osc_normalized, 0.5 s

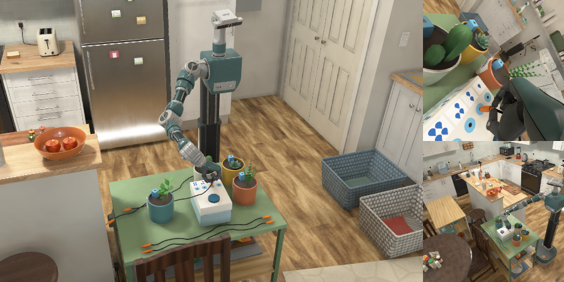R 635 -228 155, 23 4 -97, -15 99 1, 0, tips 17 37 106, 19 55 108, 6 44 73, -10 40 65, -22 39 59. Base. Camera 2091 -749 1374, -80 28 -54, 32 95 2

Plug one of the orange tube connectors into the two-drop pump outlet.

[0.000, 0.004, -0.087, 0.000, 0.000, 0.000, 1.00, 0.011, 0.057, -0.036, 0.015, -0.047, -0.042, 0.000, 0.002, -0.024, 0.000, 0.000, -0.025, 0.001, 0.001, -0.024, 0.000, 0.000, 0.000]
